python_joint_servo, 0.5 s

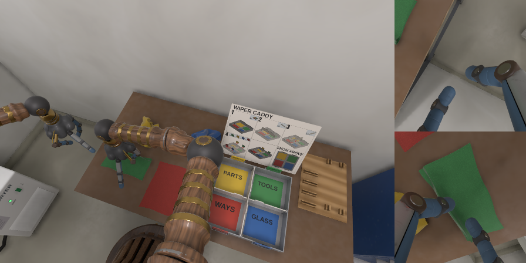R joints 2 65 -104 87 65 -75 -17, 515 187 115, 0 0 -100, -31 95 0, 30, tips 0 -25 179, 146 0 158, 0 25 179, -146 0 158. L joints 83 71 -116 105 64 -72 16, 521 494 124, 0 0 -100, -97 24 0, 30, tips 0 25 179, 146 0 157, 0 -25 179, -146 0 157. Torso joints 590. Base. Camera 257 -259 1090, 45 15 -88, 31 -95 0
right.servo_j([0.030, 1.137, -1.824, 1.513, 1.136, -1.314, -0.292])
right.gripper.move(0.030)
right.move_thumb(0.000, -0.025, 0.179)
right.move_index(0.146, 0.000, 0.158)
right.move_middle(0.000, 0.025, 0.179)
right.move_ring(-0.146, 0.000, 0.158)
left.servo_j([1.457, 1.241, -2.018, 1.831, 1.113, -1.255, 0.280])
left.gripper.move(0.030)
left.move_thumb(0.000, 0.025, 0.179)
left.move_index(0.146, 0.000, 0.157)
left.move_middle(0.000, -0.025, 0.179)
left.move_ring(-0.146, 0.000, 0.157)
torso.move(0.590)
base.move(0.000, 0.000, 0.000)

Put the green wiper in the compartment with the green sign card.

right.servo_j([-0.015, 1.096, -1.764, 1.479, 1.106, -1.351, -0.010])
right.move_thumb(0.000, -0.024, 0.179)
right.move_index(0.147, 0.000, 0.157)
right.move_ring(-0.146, 0.000, 0.157)
left.servo_j([1.501, 1.286, -2.009, 1.808, 1.166, -1.239, 0.197])
left.move_thumb(0.000, 0.024, 0.179)
left.move_index(0.147, 0.000, 0.157)
left.move_middle(0.000, -0.026, 0.179)
